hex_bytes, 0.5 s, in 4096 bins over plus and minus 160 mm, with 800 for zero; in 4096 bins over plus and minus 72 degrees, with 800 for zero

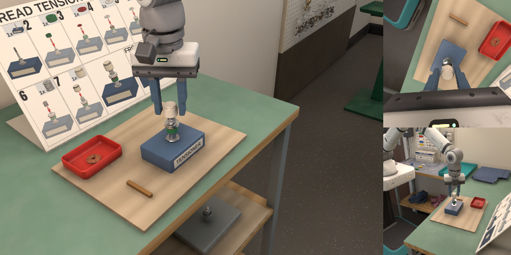R -54 339 556, 1 100 0, -99 1 14, 35. Camera 457, -2 57 82, 100 4 0

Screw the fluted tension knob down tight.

7FC807808800800800D59
